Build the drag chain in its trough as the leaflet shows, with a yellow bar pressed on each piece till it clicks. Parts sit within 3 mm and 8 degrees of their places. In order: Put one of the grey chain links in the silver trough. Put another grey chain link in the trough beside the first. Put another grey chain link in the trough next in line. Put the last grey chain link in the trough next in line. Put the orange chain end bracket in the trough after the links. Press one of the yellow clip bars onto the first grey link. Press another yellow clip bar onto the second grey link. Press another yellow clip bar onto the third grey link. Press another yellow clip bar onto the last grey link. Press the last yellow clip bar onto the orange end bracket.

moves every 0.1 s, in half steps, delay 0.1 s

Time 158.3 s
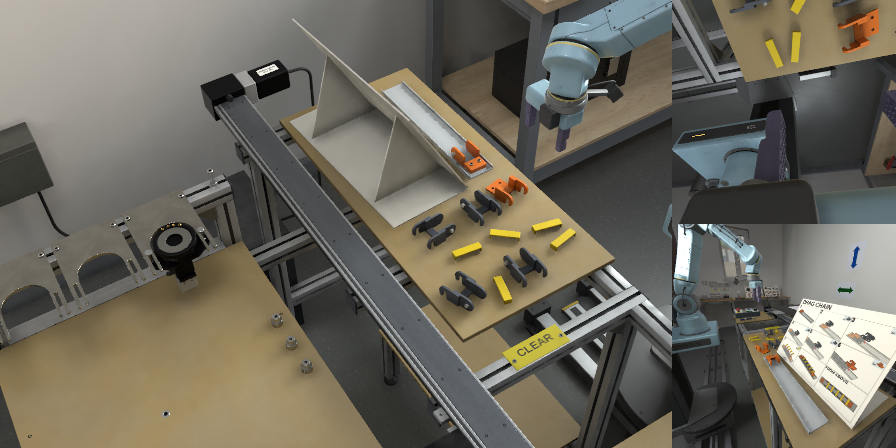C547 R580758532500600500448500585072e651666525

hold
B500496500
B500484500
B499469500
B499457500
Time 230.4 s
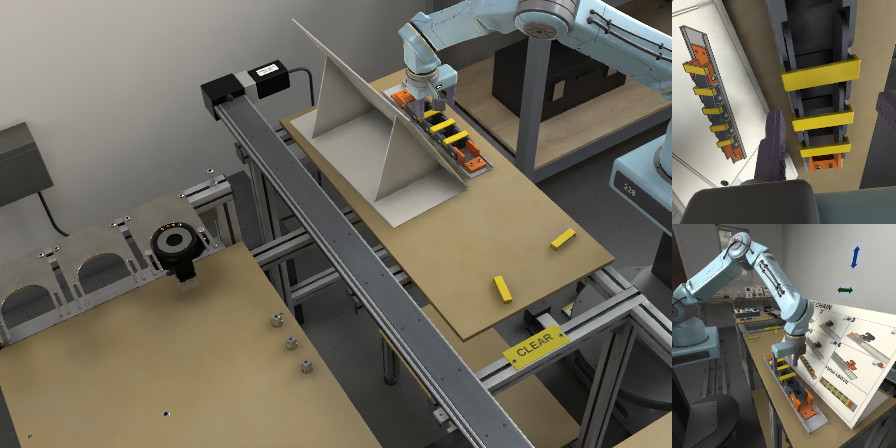C547 R527804612500600499586500552068e577707568

R569496390500494500500
R573500389500494500500
R572500385500494500500
R572500385500494500500
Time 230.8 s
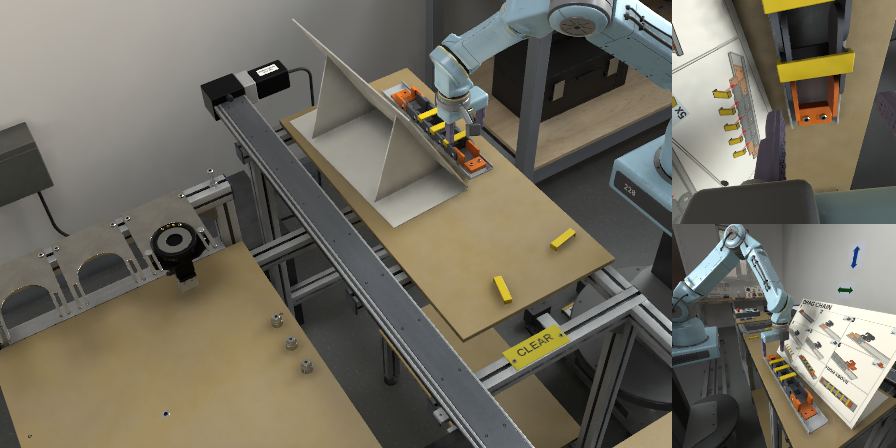C547 R542803589499600499583501556068e588695553

R570500387500492498500
R569500390500492498500
R570500387500492500500
R571500389500494500500
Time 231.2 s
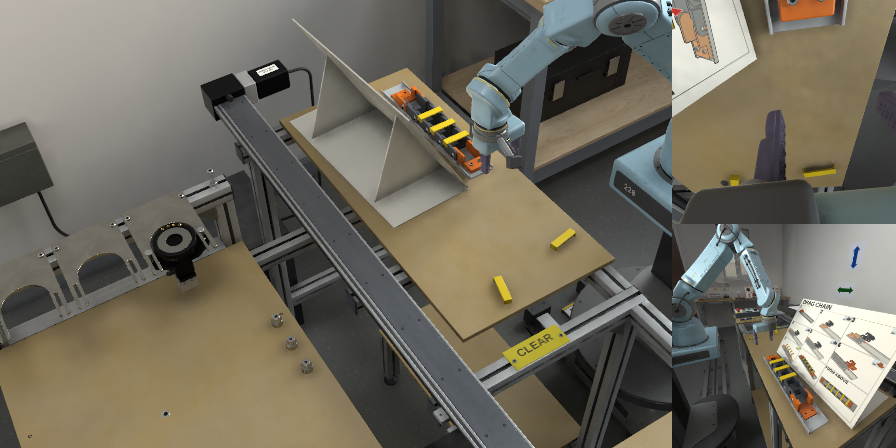C547 R558803564500600499580501560068e601687540

R570502387500494500500e566484435
R567504392502494500500
R564508397500494498500
R556520415500494498500
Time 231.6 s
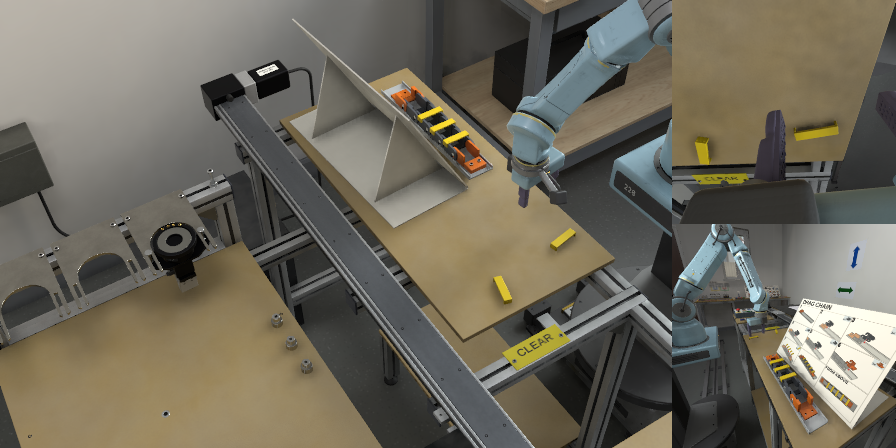C547 R573803540499600500577501564068e615683526

R541532434500494500500
R524536460
R509532486
R502520498
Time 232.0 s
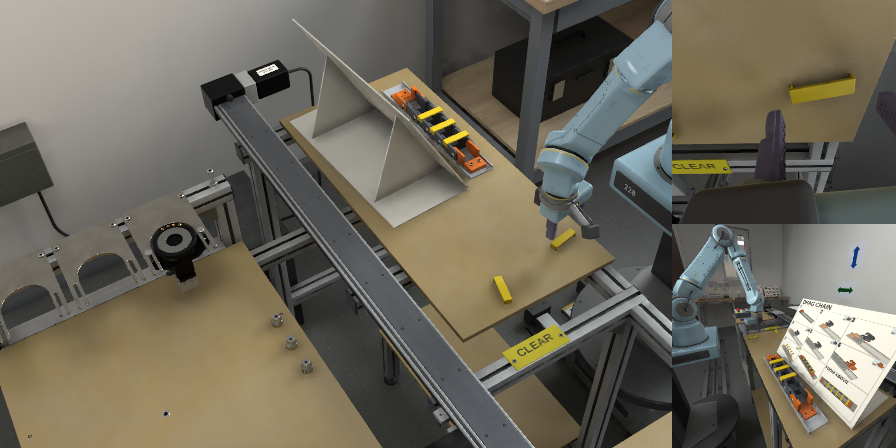C547 R583809525499600500575500566068e620685518

R500508500
hold
hold
R500514502
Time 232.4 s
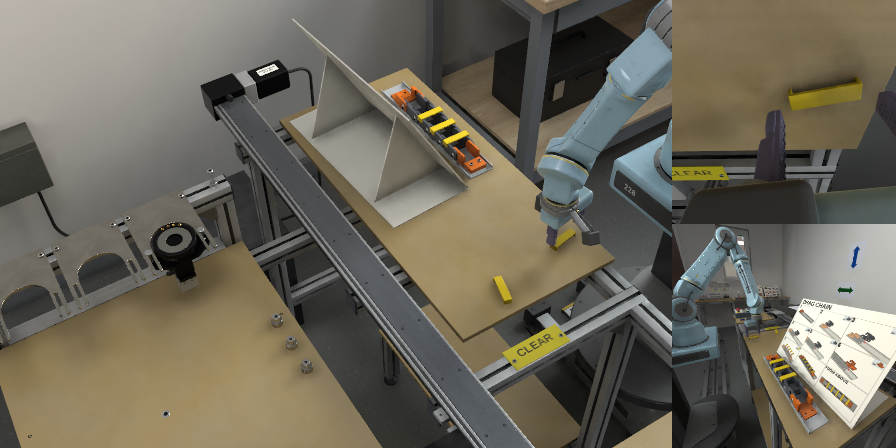C547 R583812525500600500575500566068e617687518

R502528502
R503530504
R503520504500500500460
R503510504500500500460
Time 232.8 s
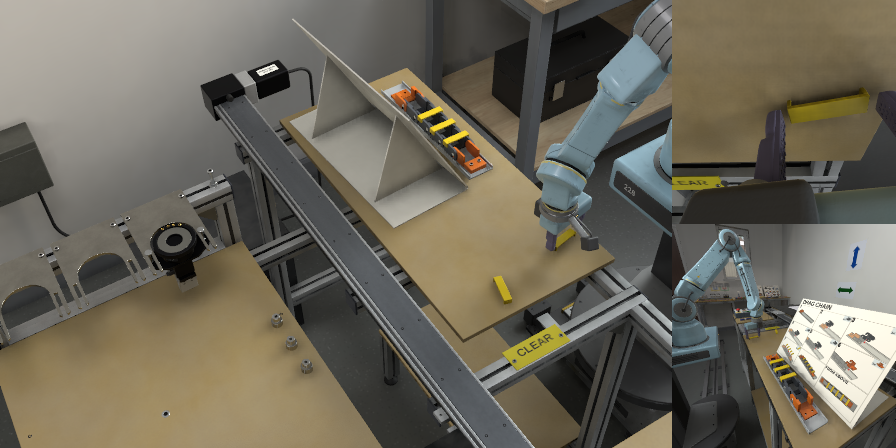C547 R584817525500600500575500566068e612690519

R502506502500500500460
R502502502500500500460
R502502502500500500490
R500502500498500500490
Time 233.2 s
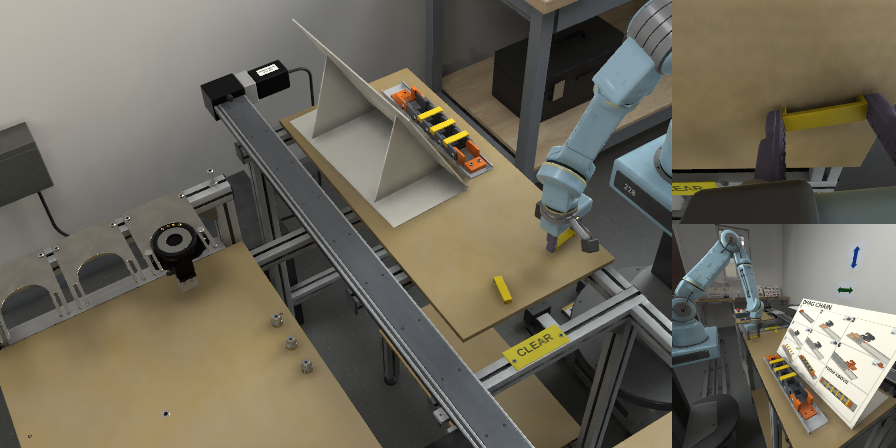C547 R584818526500600500575500566058e611690519

R500502500498502500490
hold
hold
R500484500
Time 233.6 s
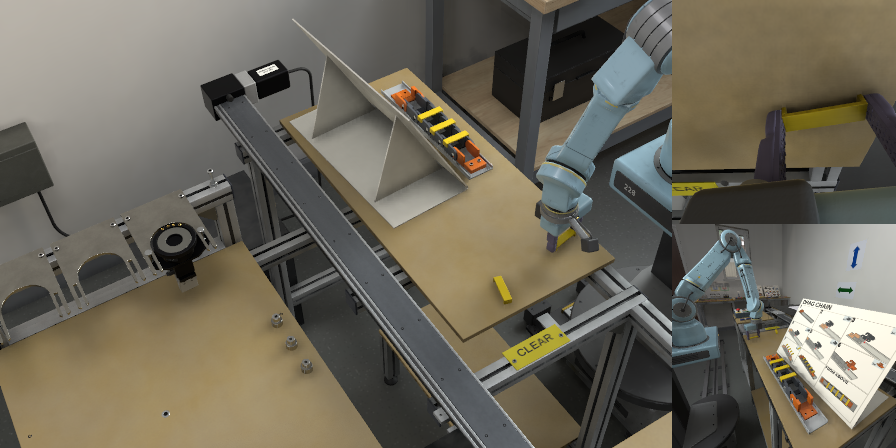C547 R584818526500600500575500566058e611690519

R498464502
R491444516
R478440533
R459454566500504502500
